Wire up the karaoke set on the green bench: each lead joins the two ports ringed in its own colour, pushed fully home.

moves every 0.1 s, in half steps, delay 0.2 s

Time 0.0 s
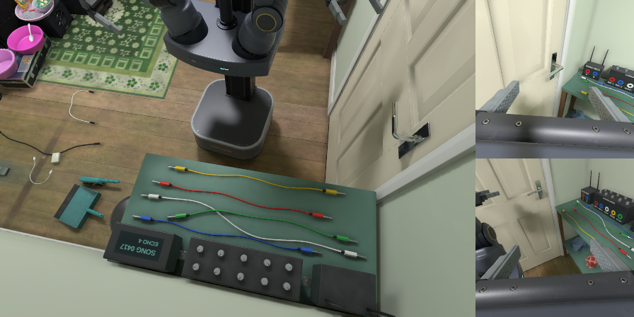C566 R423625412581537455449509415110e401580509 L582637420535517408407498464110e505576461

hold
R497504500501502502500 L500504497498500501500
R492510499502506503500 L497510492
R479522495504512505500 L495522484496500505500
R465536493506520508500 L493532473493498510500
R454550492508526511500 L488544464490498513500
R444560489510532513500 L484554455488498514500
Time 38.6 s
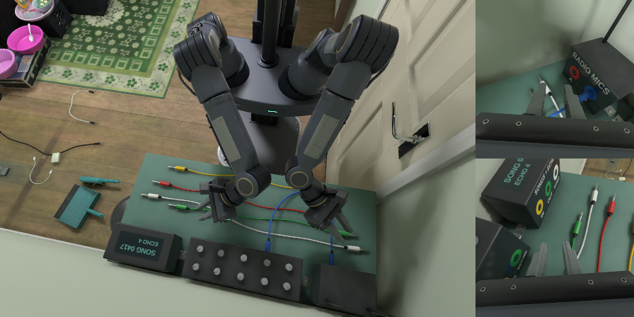C566 R460694293432573488486504599023e470618365 L565691276561556444436494424027e557601355

R454514529503534510500 L508510517511472504500
R459512525503528510500 L506508515509476506500
R472508519503520508500 L506506511508482504500
R481504512502514503500 L503504508504488502500
R490502507501508502500 L501502504501494502500
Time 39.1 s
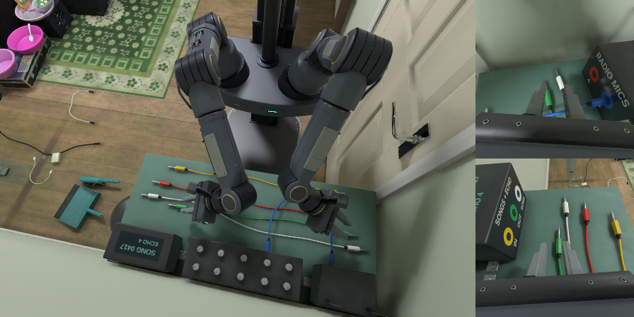C566 R448698300426566511516500599023e469625360 L568693280570563466457499410027e556605351

hold
hold
L498498501500500500500
hold
L500500503
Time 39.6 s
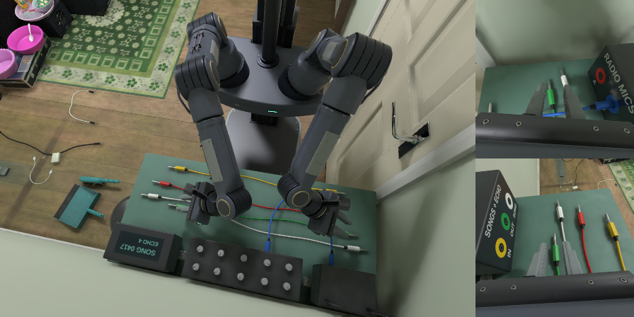C566 R446699301426566516520500598023e469627360 L568694280571564470461500408027e556606351

R497508502 L506510501
R492518503 L510522500
R491530504 L512544499
R492538503 L510558500502502499500
R495542504 L506562501
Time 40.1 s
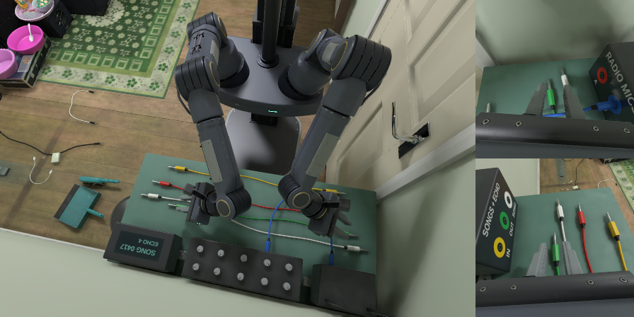C566 R446701301426566515520500598023e469628359 L569697280571564470461500408027e556608349

R497538502 L501554502
R500526503 L500538503
R500516503 L500522503
R500506503 L498508501
hold
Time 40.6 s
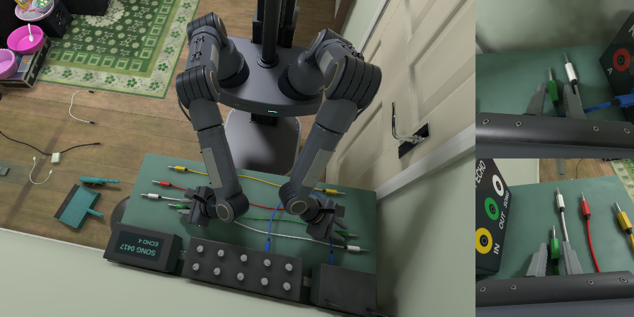C566 R445711301426566515520500598023e469633357 L570711279571564470460501408027e553615344

hold
R500502503500500500476 L500498503500500500473
hold
hold
hold
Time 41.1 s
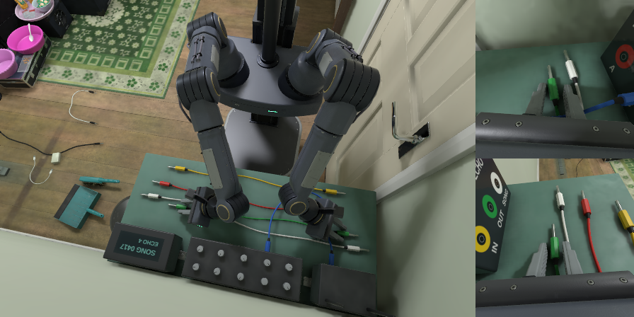C566 R445711301426565516520500598023e469633357 L570711279571564470460501408020e553615344

hold
hold
R500498503
R500492503 L500490503
R500484507 L498480504
R502470516 L497462512
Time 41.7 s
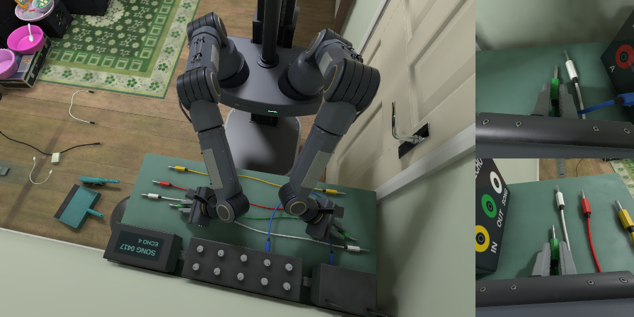C566 R445711301426565516520500598013e469633357 L570711279571564470460501408013e553615344

R503460528500498500500 L497450522497502500500
R507452547500494500500 L498444541497504500500
R510450567500490500500 L501446562498508501500
R514448586502488499500 L502448583498510501500
R518448601502486499500 L504452599497512502500
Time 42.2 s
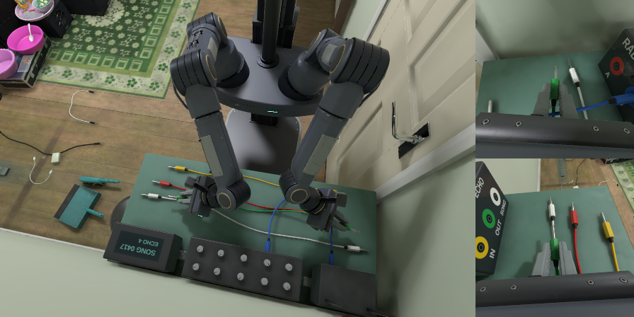C566 R446701310425565512516500599013e467619364 L570700287569564466457499410013e557604352

R517450604502486499500 L503458602497512502500
R515452601503484500500 L500460600498514501500
R510458584504482499500 L486462585498516501500
R504466566504478499500 L470468570497520502500
R495474536503472500500 L443476545495524504500
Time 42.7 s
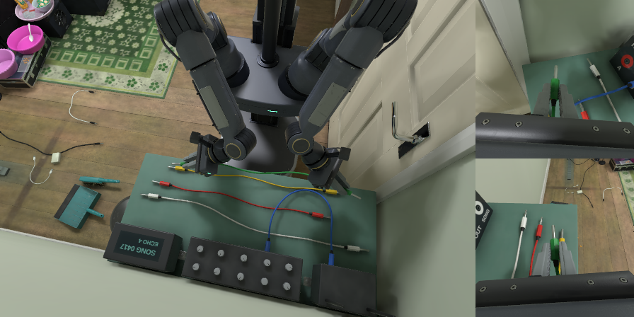C566 R450689335425566502501498600013e462598382 L569689312563564456446496416013e565589371

R487482510504466502500 L423484520494528505500
R482488486506462501500 L404488502495532506500
R478492474506460501500 L398492493495534506500
R475496466504458502500 L395496483493536508500
R473500460502458503500 L392500475494536509500
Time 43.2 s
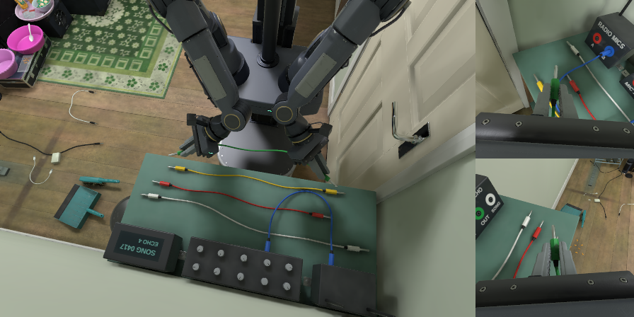C566 R447685336427566482472494596013e457591391 L549684316547564439427490433013e564586377

R474502455502460503500 L393504470497534510500
R474504452504460502500 L393506467497534510500
R475504449504458502500 L393504467496536508500
R476504451502460503500 L393504467496536508500
R476504451502458503500 L392504468497536510500
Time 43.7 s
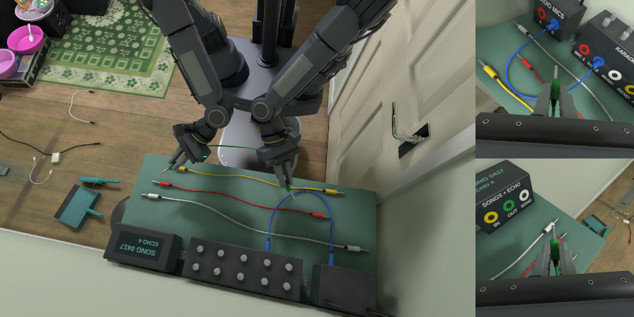C566 R440686324436565459439490579013e450590395 L521686308521564426411482459013e556588373

R476504451502458503500 L392504468496536511500
R475504453502460503500 L395504469496536511500
R475508453502460503500 L395508469497536510500
R478516454502460503500 L402516468497534510500
R481524457501462502500 L411524471497532510500
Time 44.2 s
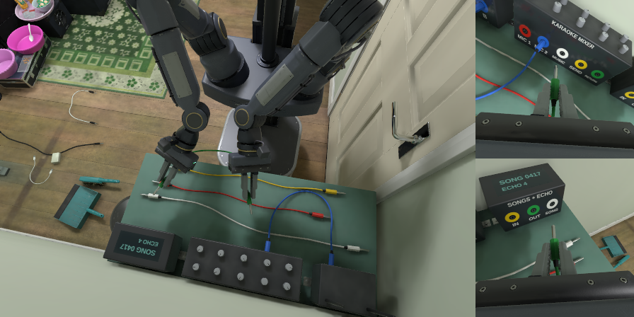C566 R434688311453565440415486551013e443591396 L493687300491562422404474490013e548594366

R483534460501464502500 L421536471499532508500
R485540464502466503500 L433542473500530507500
R490540470500474503500 L453540473500522507500
R493534473500482503500 L467534475502516506500
R495524479500490500500 L481524482
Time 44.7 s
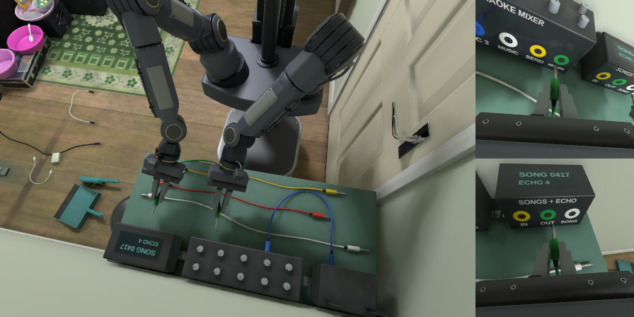C566 R429697301471565430404483524013e435598391 L474696292468560427407467514013e542604356

R498514487500496500500 L493514488498504501500
R501504494 L499506496
hold
R501498502
hold
